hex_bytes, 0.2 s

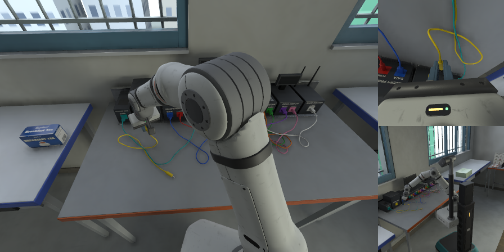R -194 527 499, -18 94 29, -85 0 -52, 11. Base. Head 17 46. Camera 603, 0 72 70, 100 0 0

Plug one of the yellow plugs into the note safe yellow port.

7517DD86D912806AE9FFF800800800800800
